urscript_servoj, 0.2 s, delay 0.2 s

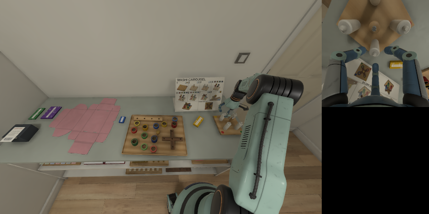R joints 35 52 71 3 53 -136, 507 -369 116, 1 -1 -100, -15 99 -1, 49, tips 0 -33 146, 28 16 146, -28 16 145. Torso joints 315. Base. Head -8 48. Camera 47 199 766, 67 -9 -74, -13 -99 0
servoj([0.6186, 0.9068, 1.2355, 0.0491, 0.9220, -2.3697])
rq_move(166)
set_thumb([0.000, -0.033, 0.146])
set_index([0.028, 0.016, 0.146])
set_middle([-0.028, 0.016, 0.145])
set_torso([0.315])
set_base([0.000, 0.000, 0.0000])
set_head([-0.1324, 0.8315])

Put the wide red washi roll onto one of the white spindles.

servoj([0.5120, 0.7607, 1.4314, 0.0342, 0.8734, -2.1975])
rq_move(151)
set_thumb([0.000, -0.037, 0.146])
set_index([0.033, 0.019, 0.147])
set_middle([-0.032, 0.019, 0.146])
